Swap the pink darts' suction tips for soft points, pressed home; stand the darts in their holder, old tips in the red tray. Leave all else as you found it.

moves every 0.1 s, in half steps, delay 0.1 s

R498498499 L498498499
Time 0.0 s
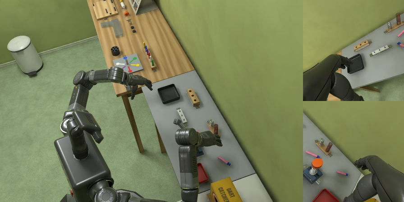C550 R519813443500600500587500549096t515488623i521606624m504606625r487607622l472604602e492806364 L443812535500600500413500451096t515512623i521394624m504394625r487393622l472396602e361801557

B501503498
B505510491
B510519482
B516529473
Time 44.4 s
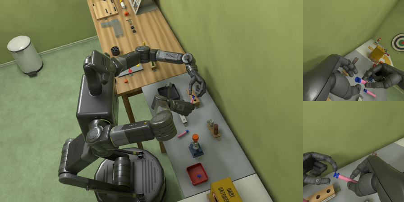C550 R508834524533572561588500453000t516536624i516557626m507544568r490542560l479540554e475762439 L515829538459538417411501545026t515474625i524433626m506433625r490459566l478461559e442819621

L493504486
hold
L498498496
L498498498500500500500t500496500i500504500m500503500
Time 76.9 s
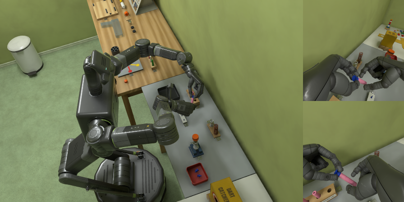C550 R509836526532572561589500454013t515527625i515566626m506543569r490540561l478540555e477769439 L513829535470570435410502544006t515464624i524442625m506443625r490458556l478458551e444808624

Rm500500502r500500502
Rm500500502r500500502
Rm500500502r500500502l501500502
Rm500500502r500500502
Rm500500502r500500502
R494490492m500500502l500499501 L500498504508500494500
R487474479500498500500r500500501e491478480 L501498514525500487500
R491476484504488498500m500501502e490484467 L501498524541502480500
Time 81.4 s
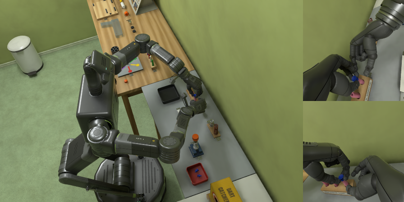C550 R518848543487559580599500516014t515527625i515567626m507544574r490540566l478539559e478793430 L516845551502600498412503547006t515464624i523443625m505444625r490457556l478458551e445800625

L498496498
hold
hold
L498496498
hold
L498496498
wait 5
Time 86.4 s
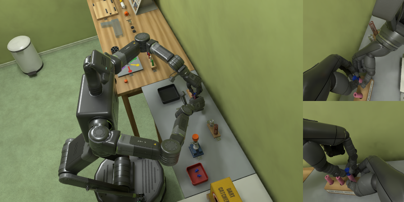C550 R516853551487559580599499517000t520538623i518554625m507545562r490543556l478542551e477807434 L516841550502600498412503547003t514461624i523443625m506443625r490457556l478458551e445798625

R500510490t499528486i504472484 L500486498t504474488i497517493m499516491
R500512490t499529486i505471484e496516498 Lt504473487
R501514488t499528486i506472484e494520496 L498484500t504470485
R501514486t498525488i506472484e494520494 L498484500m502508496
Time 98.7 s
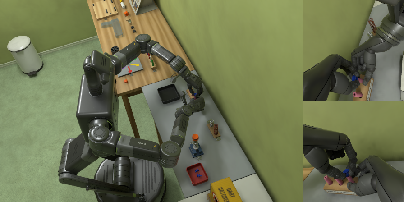C550 R517852549488559580599500516002t515535625i516560626m507543574r490540566l478539559e477808433 L516844551500600500412500547006t515463625i524443625m507441625r490458556l478459551e446800624

Rt501517493i502482493m500500497r500500497l501500497
Rt502523490i504475489
Rm500500497r500500497
Rt503523491m500500497r500500497l501501498
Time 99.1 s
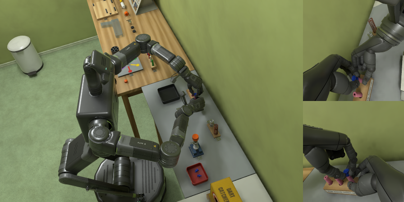C550 R517852549487559580599500516000t515537624i517559626m507543571r490540563l479539557e477808433 L516843551500600500412500547006t515463625i524443625m507441625r490458556l478459551e446800624

R498496500502500500500t503522491i502476489m500500497l501501498
Rm500500497r500500497l500500498
Rm500500497r500500497l500500498
hold
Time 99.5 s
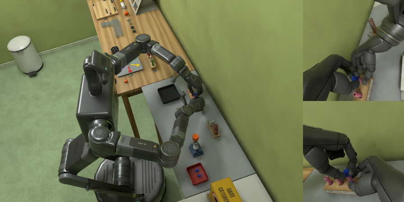C550 R517852549487559580599500516000t515537624i517559626m507543568r490540560l479540555e477809433 L516843551500600500412500547006t516463625i524443625m507442625r490458556l478459551e446800624

R498498498t504522491i504476490m500500497r500501497l500501498 L498496498t501482493i498508498m499508496r500499500
R498500498 L498492498t501478491i498510497m499510495
R498502498 L498488498t502478491m499511495
R498504498m500501498r500501499l500501499 L498486498t502478491i498511496
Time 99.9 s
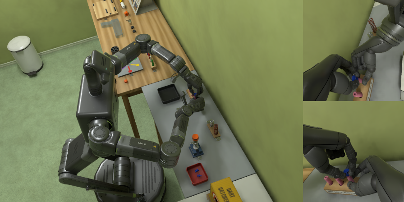C550 R517852549487558580599500516000t516537624i516558626m507543565r490541557l478541552e477809433 L516843551500600500412500547004t515462624i524443626m506442625r490457556l478459551e446800624

R498506498e496514500 L498484498l500499500
R498508498e496518500 L498482498
R498510498m500501499r499501499e496518500 L498480498t502480492m499513493e502486500
Re496512502 L498478498
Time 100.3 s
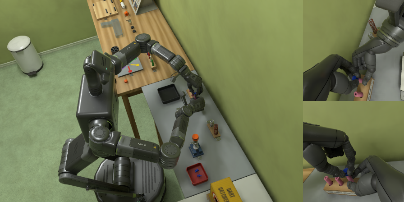C550 R517852549488558580599499516000t518536625i516558626m507544563r490542557l478542551e476810433 L516842551499600500412500547002t515460624i524445625m506441626r490457556l478458551e446799624

R498510498t499523491r499502499l500500499
L498484496
hold
R498498498 L498500498
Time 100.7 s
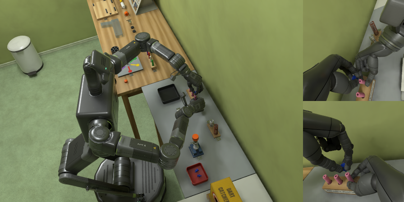C550 R517854549487559580599500516000t516536625i516558626m507545563r489543556l478542551e476812433 L516839551500600500412500547001t515459624i524445625m505442625r490457556l478458551e446797624

hold
hold
hold
hold
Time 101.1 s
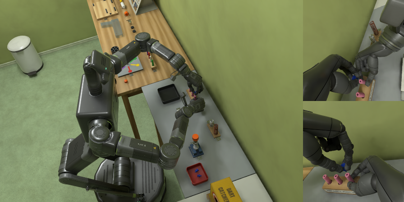C550 R517854549487559580599500516000t515536625i516558626m507545563r489543556l478542551e476812433 L516839551500600500412500547001t515459624i524445625m505442625r490457556l478458551e446797624

hold
hold
Rt501512496i502488496 L498498500
Rt501500500i500499500
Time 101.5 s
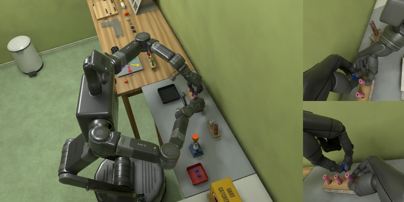C550 R517854549487559580599500516000t515536624i516558626m507545563r489543556l478542551e476812433 L516839551500600500412500547001t515459624i524445625m504442625r490457556l478458551e446797624

Rt500499500i500501500
Rt500499500i500501500 L498498498
Rt500499500i500502500
Rt500498500i500502500 Lt501483492i497510495m501513493
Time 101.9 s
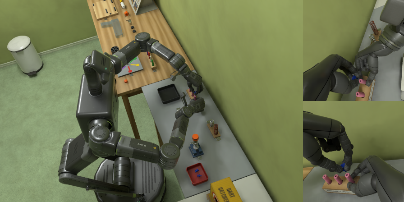C550 R517854549487559580599500516004t515534625i516560626m507545563r489543556l478542551e476812433 L516840551500600500412500547001t515459624i524445625m504442625r490457556l478458551e446797624

Rt500491499i499508499m500498503r500498504l501499503
Rm500499503l500499503 Lt501483493i497510496m501512494
Rt500494500m500499508r500498507l501498506
Ri500502500m499501505r500500504l500499503
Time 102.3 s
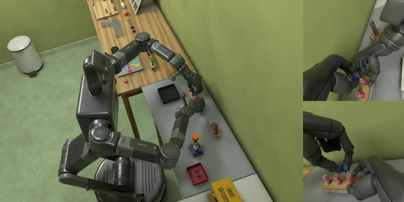C550 R517854549487559580599500516014t515527624i515567625m507544565r490541559l478541553e476812433 L516840551500600500412500547001t514460623i524445624m506442625r490457556l478458551e446797624

Rm499500503r500500504
Ri500499500m500500502l500500502
Rm500500502r500500502
Rr500500502 Lt504482493i498508497
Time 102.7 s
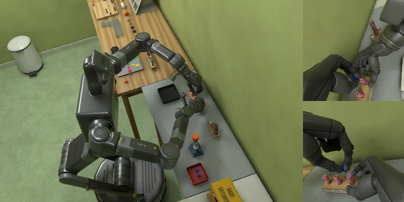C550 R517854549487559580599500516015t515526625i515568625m506544570r490541564l478540557e476812433 L516840551500600500412500547001t513460624i524446624m506441625r490457556l478458551e446797624

R499490488m500500502l501500502 L488488497500502496500
R504476468m500500502r500499501 L474474497498506492500
R508456450494498496500m500500502 L449470487495510484500
R511440444488492491500m500500502r500499501 L421484468491516474500
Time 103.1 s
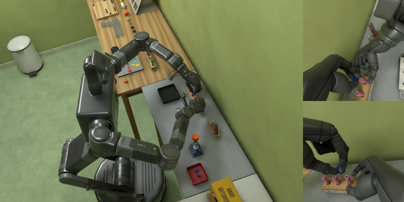C550 R517852546488559580599500516015t515526625i515568625m506544573r490541565l478539559e476811431 L514837551503600499413503549001t514460624i524446625m506441625r490457556l478458551e444797625

R513424445479484485500 L411500440489518471500
R517412443469478478500 L424506410491514478500
R521406443465476476500 L447506393493510486500
R523412445465478476500 L459506394495508490500
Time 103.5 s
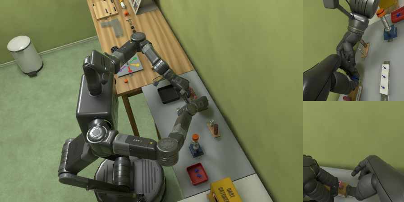C550 R520838535487572568596492527015t515526625i515568625m507543574r490540566l479539559e477788425 L499837538519598492420520557001t514460624i524446625m506441625r490457556l478458551e438800629

R518420451469480478500e460318542 L463504402496508490500
R512432461475484483500e456356546 L468502422496506490500e548522454
R510444468481488485500e469422517 L475500439496504492500t504482493m499513493
R507454474485490487500e487482483 L480500451498504494500
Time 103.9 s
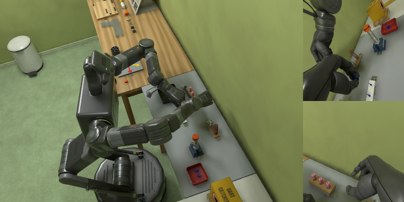C550 R524824526490585552590486541015t515526625i515568625m507543574r490540566l479539559e471755430 L493838521525596488424527560001t514460624i524446625m506441625r490457556l478458551e449806620

R505460476485490489500e498514464 L480502451498504496500
R505462474485490489500e498516466 L479504443498504494500m500514492
R505458474483488489500e495508474 L470504422496506492500
R505458476485488489500 L461504400497506488500
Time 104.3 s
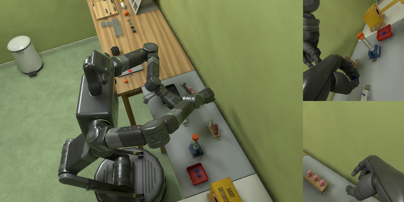C550 R526817521494590542586484548015t515526625i515568625m507543574r490540566l479539559e468753426 L490838511528595486427531561001t516460624i524445625m504443625r490457556l478458551e455809613

R503470484490492494500 L462504384497508488500
L468508378496506490500
L482510377496506490500t501482493i497510496e542530374
R498498502 L492512377496504492500e532522375
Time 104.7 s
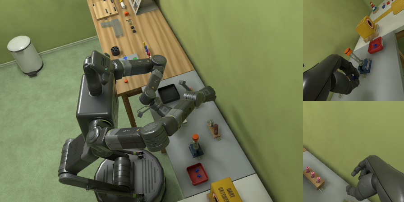C550 R527813518495593537583484553015t515526625i515568625m507543574r490540566l479539559e468753423 L484840488534592483432537563001t516460624i524445625m504443624r490457556l478458551e465817592

L506512378e524514381
L514514379498502498500e514512383
L524516381e507508390
L534514386t500482493m501512493e501502398
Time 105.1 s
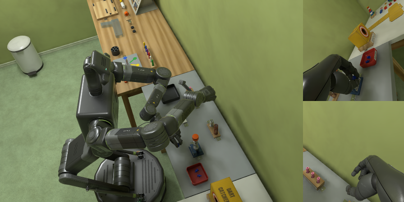C550 R527813518495593537583484553015t515526625i515568625m507543574r490540566l479539559e468753423 L485843464537591481434540564001t516460624i524445625m504443624r490457556l478458551e470820569

L553512394498500498500e498494410
L573508407e498486422
L592506426e499482438
L595504443e498482450
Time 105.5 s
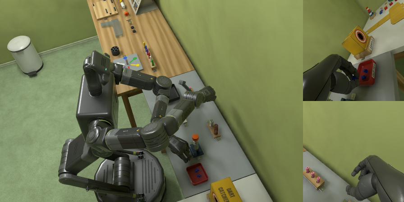C550 R527813518495593537583483553015t515526625i515568625m507543574r490540566l479539559e468753423 L496845444537591481435540564001t516460624i524445625m504443624r490457556l478458551e471819550

L574516466t499482493
L543524482
L516518497
L506506502
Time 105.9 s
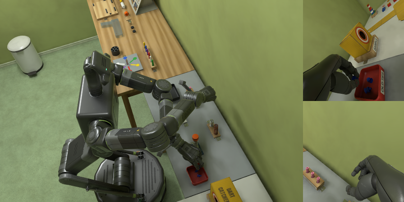C550 R527813518495593537583483553015t515526625i515568625m507543574r490540566l479539559e468753423 L509849437537591481435540564001t515460624i524445625m504443624r490457556l478458551e470818542

hold
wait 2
L498498502
hold
R498498506 L498496504
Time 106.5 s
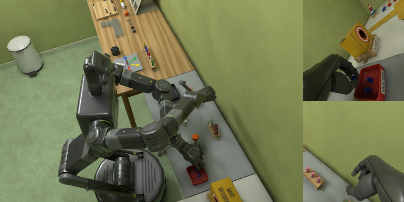C550 R527813518495593537583483553015t515526625i515568625m507543574r490540566l479539559e468753423 L509850437537591480435541564001t515460624i524445625m504443625r490457556l478458551e469818542

Lt498483493
hold
hold
L496496502
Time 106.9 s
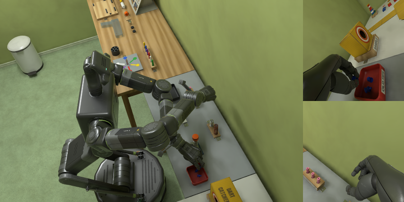C550 R527813518495593537583483553015t515526625i515568625m507543574r490540566l479539559e468753423 L509849437537591480435541564001t514460624i523446625m504442625r490457556l478458551e470818542

L480492493
L467492484
L465508482
L475528489
